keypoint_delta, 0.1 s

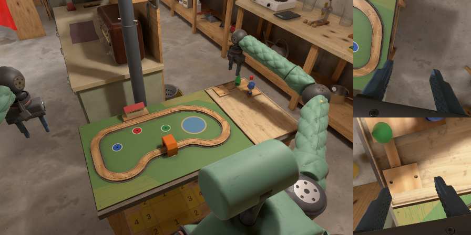R 332 792 1261, 0 100 -1, 41 -1 -91, 64. L -500 601 587, 0 100 0, -91 0 -42, 54. Base. Camera 965, -1 68 73, 100 2 0

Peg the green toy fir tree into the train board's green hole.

R535511546501499502501500502 L499500500501500501501499501 B500500500
